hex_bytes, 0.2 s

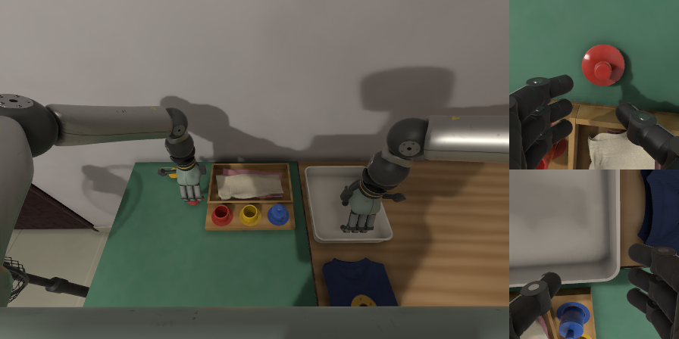R 275 625 282, -1 100 0, 1 0 -100, 59, tips 0 -39 145, 23 38 147, 0 38 146, -23 37 146. L -210 719 416, 0 100 -7, -2 7 100, 38, tips 0 29 144, 23 -27 146, 0 -27 146, -23 -27 146. Base. Camera 798, 0 82 58, 100 0 0

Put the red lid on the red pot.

7FB8007FF8008008008758008008008008008008008008008008008008DD8468B37DD7FE813B0E800800800800800800800800800800800800800800800
